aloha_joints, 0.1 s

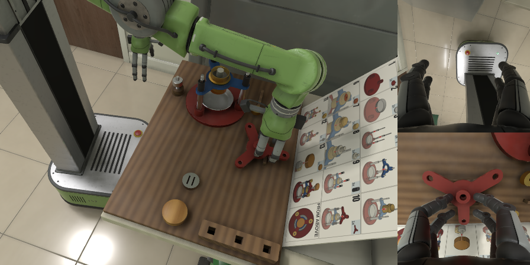R joints 11 41 16 26 149 101 59, 643 -303 908, 0 0 -100, 19 98 0, 36, tips 18 -26 146, 18 26 146, -18 26 146, -18 -26 146. L joints -16 -30 2 94 158 78 -96, 207 161 696, 0 0 -100, 0 -100 0, 126, tips 18 74 147, 18 -74 147, -18 -74 147, -18 74 147. Torso joints 828. Base. Camera 483 -732 1526, -2 58 -81, 99 11 6
[-0.280, -0.530, 0.039, 1.644, 2.757, 1.362, -1.676, 1.00, 0.018, 0.074, 0.147, 0.018, -0.074, 0.147, -0.018, -0.074, 0.147, -0.018, 0.074, 0.147, 0.187, 0.721, 0.287, 0.454, 2.600, 1.757, 1.033, 0.29, 0.018, -0.026, 0.146, 0.018, 0.026, 0.146, -0.018, 0.026, 0.146, -0.018, -0.026, 0.146, 0.828, 0.000, 0.000, 0.000]

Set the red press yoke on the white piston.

[-0.280, -0.528, 0.040, 1.644, 2.756, 1.366, -1.677, 1.00, 0.018, 0.074, 0.147, 0.018, -0.074, 0.147, -0.018, -0.074, 0.147, -0.018, 0.074, 0.147, 0.187, 0.724, 0.279, 0.452, 2.603, 1.747, 1.037, 0.25, 0.018, -0.022, 0.147, 0.018, 0.022, 0.147, -0.018, 0.021, 0.147, -0.018, -0.021, 0.147, 0.828, 0.000, 0.000, 0.000]
